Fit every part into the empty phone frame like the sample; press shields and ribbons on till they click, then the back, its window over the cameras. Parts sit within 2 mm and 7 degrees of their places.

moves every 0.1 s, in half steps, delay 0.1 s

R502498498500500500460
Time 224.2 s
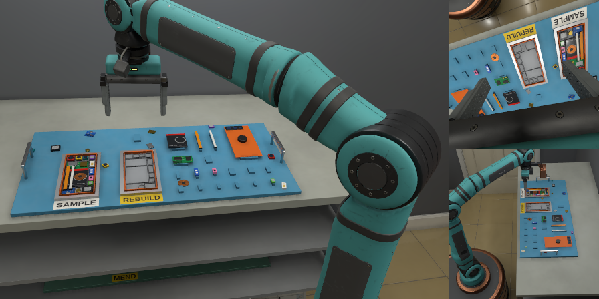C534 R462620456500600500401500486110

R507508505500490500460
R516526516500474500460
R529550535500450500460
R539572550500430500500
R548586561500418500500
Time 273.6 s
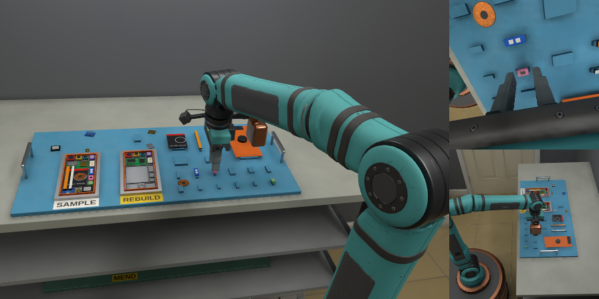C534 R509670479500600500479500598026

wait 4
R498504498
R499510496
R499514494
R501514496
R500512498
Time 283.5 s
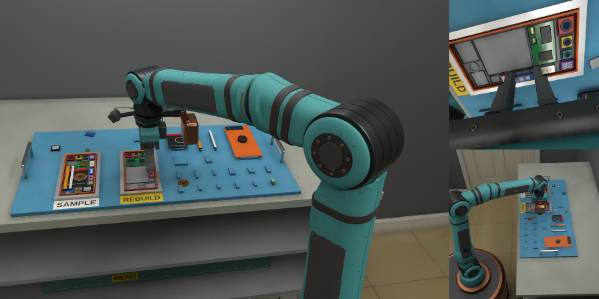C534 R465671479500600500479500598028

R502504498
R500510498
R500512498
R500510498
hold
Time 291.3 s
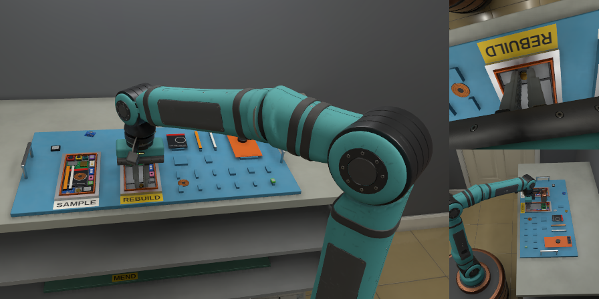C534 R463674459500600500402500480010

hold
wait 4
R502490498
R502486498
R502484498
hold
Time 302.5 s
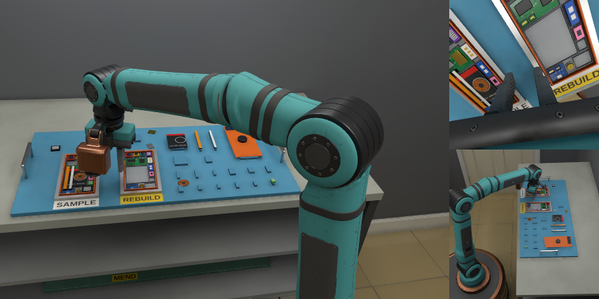C534 R439667469500600500597500475029

R385498572501584502500
R386500572501584502500
R387502572501584502500
R384506573501584502500
R388510573501582501500
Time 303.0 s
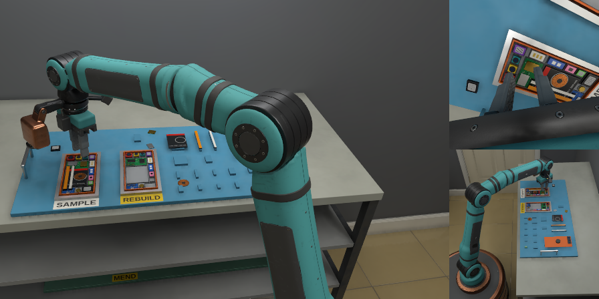C534 R414667484500600500563500423029

R401516562502572501500
R423520549502558501500
R456514527501534503500
R481506513501516503500
hold
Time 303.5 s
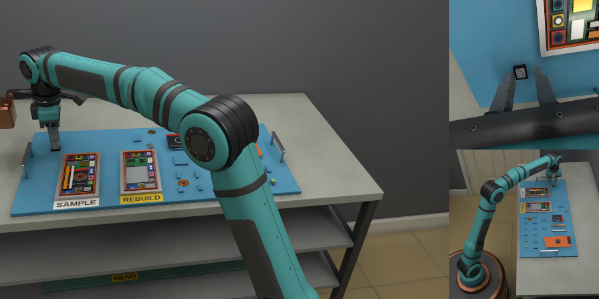C534 R396671496500600500524500403029

R502496499500500500500
hold
hold
R502508499
R504518501
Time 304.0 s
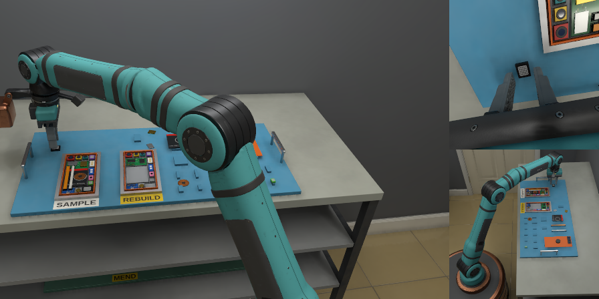C534 R396671496500600500523500403029

R504522501
R502516500
R502506499
hold
R502498499
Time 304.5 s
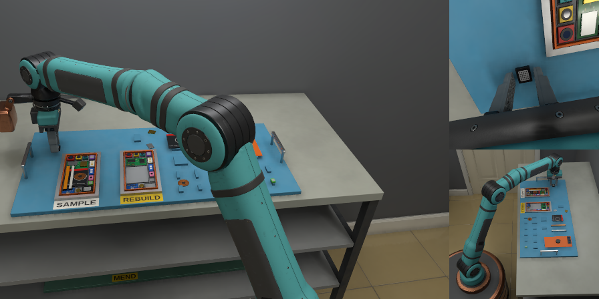C534 R396675496500600500523500403029

hold
R500496498500500500490
hold
hold
hold
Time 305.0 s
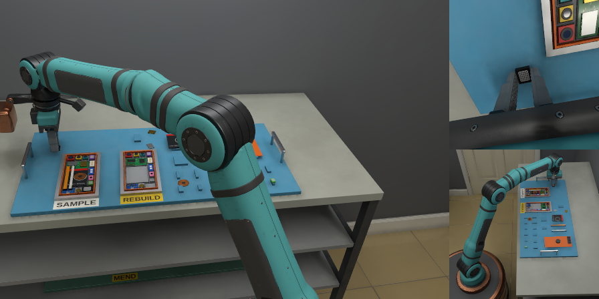C534 R396675496500600500523500403020

hold
hold
hold
hold
R504496499
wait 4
R502478499
R505460495
R526452486
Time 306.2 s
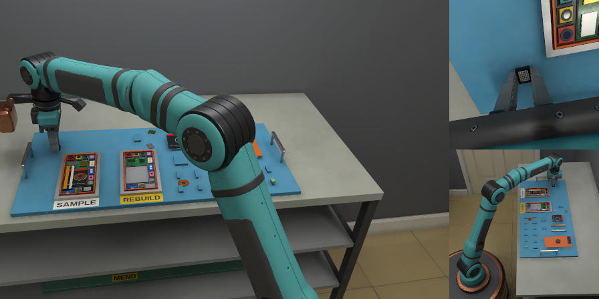C534 R396674496500600500523500403020

R554460472498502500500
R593472455496502499500
R619478440494502499500
R635484431492500498500
R637488429492502498500
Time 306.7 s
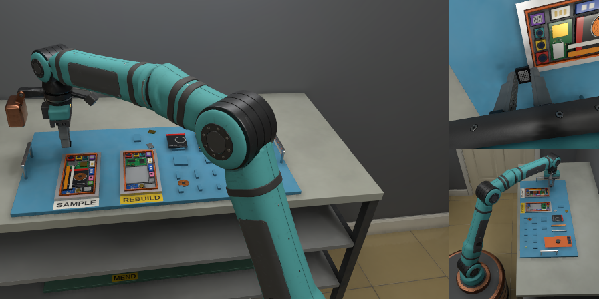C534 R412667489501600498522497403020

R639494430492502498500
R639498429492502498500
R641500429492500498500
R638502430492502498500
R638506430492502498500
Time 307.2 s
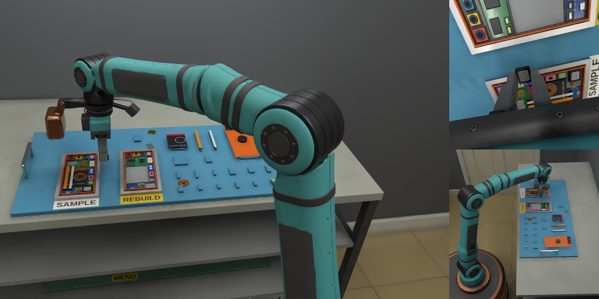C534 R441667474501600492522492403020

R636508432492502498500
R619514440493500496500
R594518453495500497500
R557518471
R528512485
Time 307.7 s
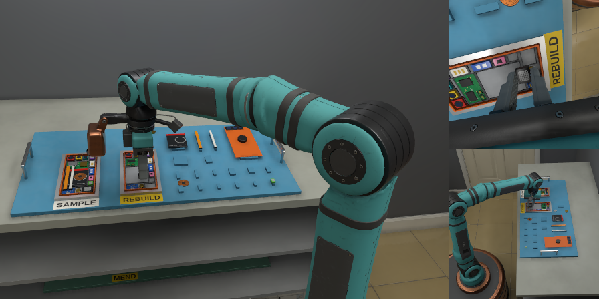C534 R466670461502599487521487403020

R509506496
hold
hold
hold
R500502498500502500500
R500506498
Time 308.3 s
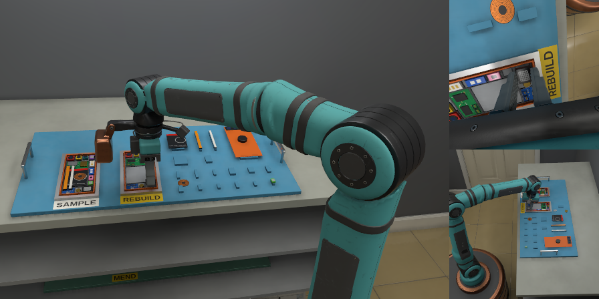C534 R468672460503599487521486403020

R500510498
R502508498
hold
hold
hold
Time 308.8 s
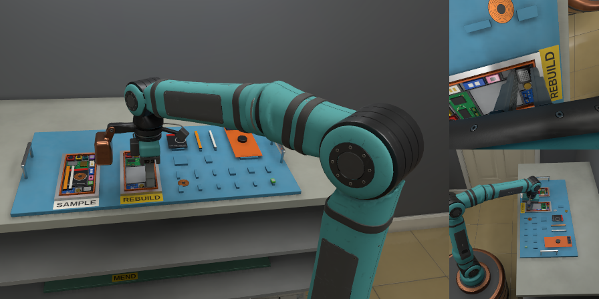C534 R468673460503599487520486403020

R502498498500500500503
hold
hold
hold
R500484498
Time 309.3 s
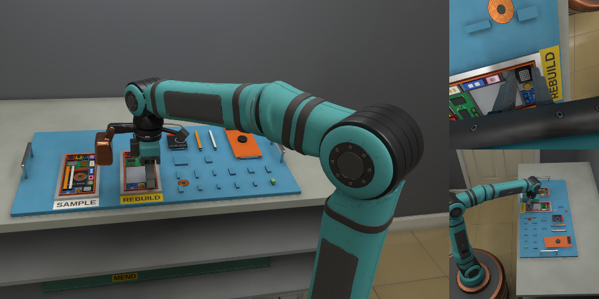C534 R468674460503599486520486403023

R506472499
R530464502502500502500
R562466507
R602472513506500501500
R631478517506500501500
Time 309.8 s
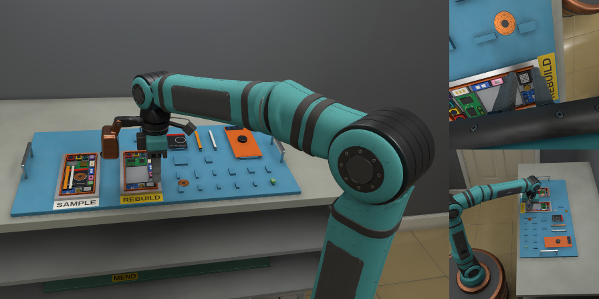C534 R476668461502599487520487403023

R649484518508500502500
R657488520508500502500
R657492520508500500500
R657496520508500500500
R657498520508498500500
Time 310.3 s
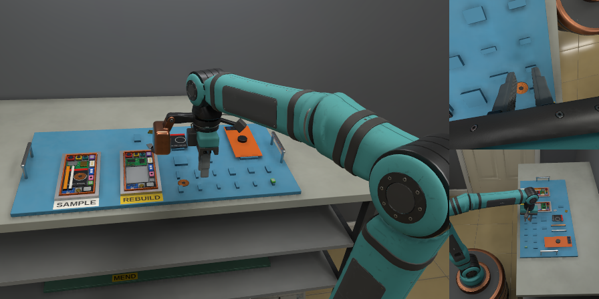C534 R508666466501600493520493402023

R657502520508498500500
R657504520508498500500
R651510520508500500500
R634514516508500500500
R606520512
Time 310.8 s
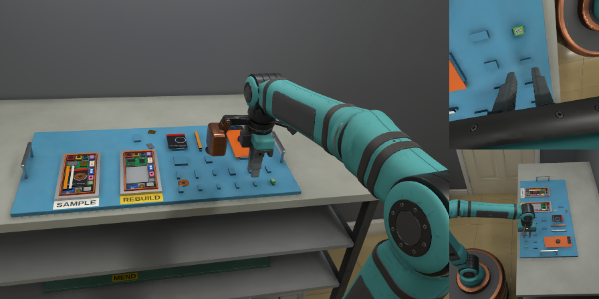C534 R540667470499600498521498402023

R566514508504500499500
R532508505
hold
hold
hold
R500498498
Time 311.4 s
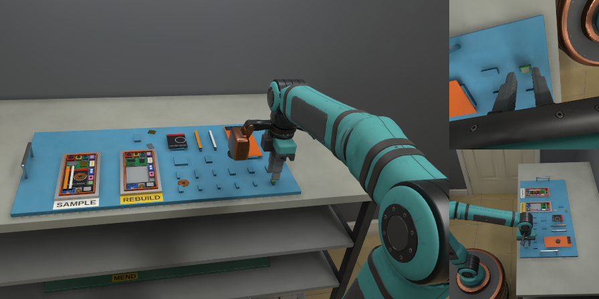C534 R549669472500600500521500402023

hold
R498500498
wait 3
R501504496
R499510494
R499514494
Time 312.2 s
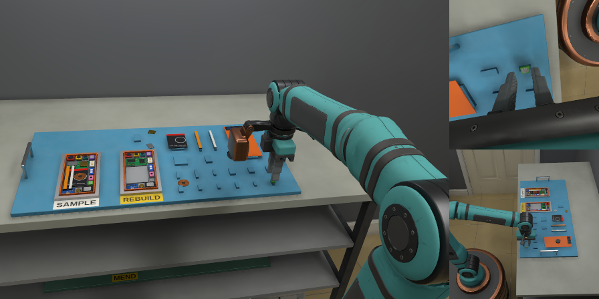C534 R548670471500600500521500402023

R499514496
R500512498
R500510498
R500506498
hold
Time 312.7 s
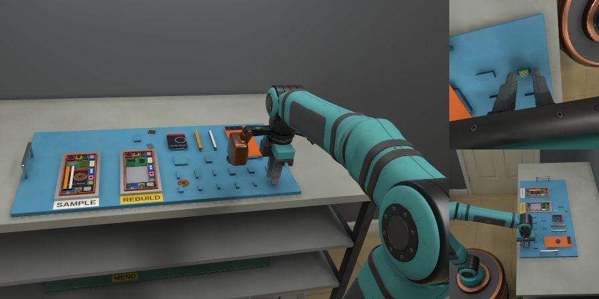C534 R548673471500600500521500402023

hold
R500498498500500500488
hold
hold
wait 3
R500486498
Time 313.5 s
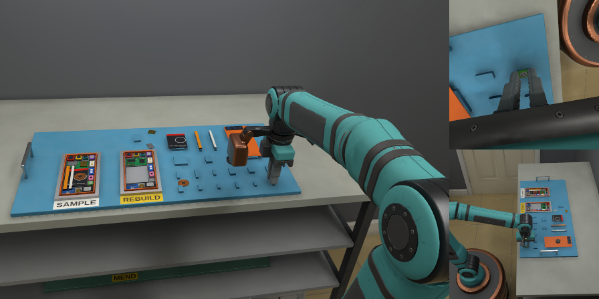C534 R548674471500600500521500402013

R497474497
R472468496
R442470496
R399476493
R371480493
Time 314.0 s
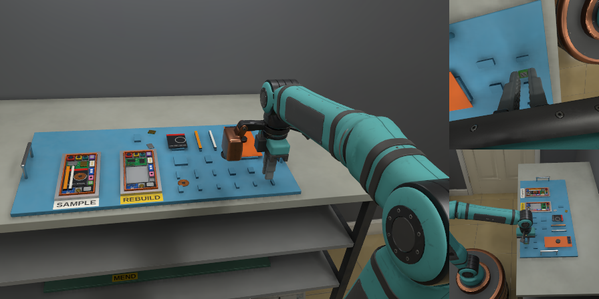C534 R540668471500600500521500402013

R351486489
R345490490
R343494489
R343498487
R343500487
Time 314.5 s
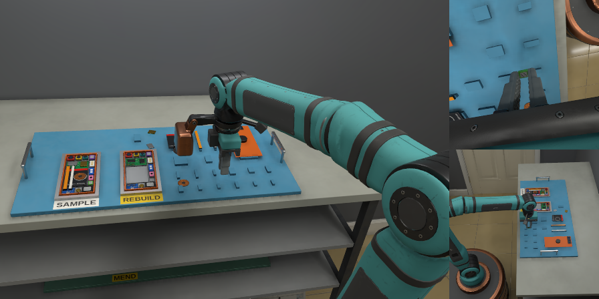C534 R508666469501600500521500402013

R345504488
R345506490
R349512490
R367516490
R395520492
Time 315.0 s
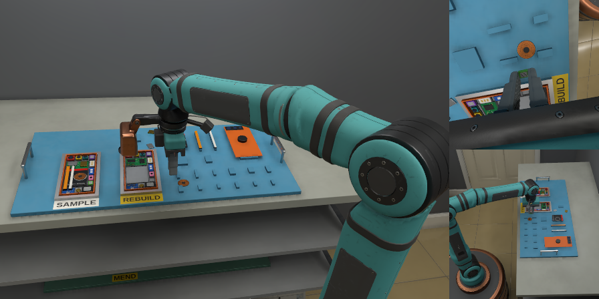C534 R476669467501600500521500402013

R436518494
R472514498
R494506499
hold
hold
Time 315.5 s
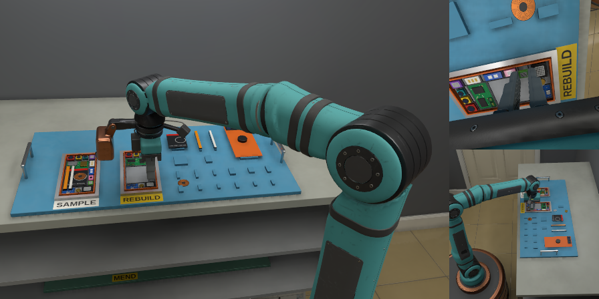C534 R468671466500600500521500402013

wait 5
R504502499
R504508499
R504510499
R502510498
hold
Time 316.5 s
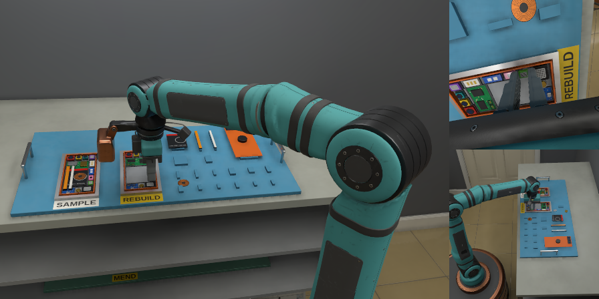C534 R468673466500600500521500402013

hold
hold
R500498498500500500503
hold
hold
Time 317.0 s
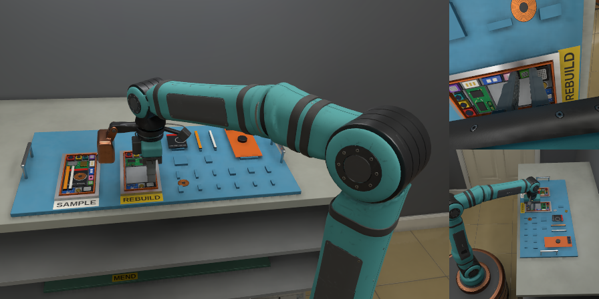C534 R468674466500600500521500402016

hold
R502484498
R503472503
R508462522
R514464550500500500540
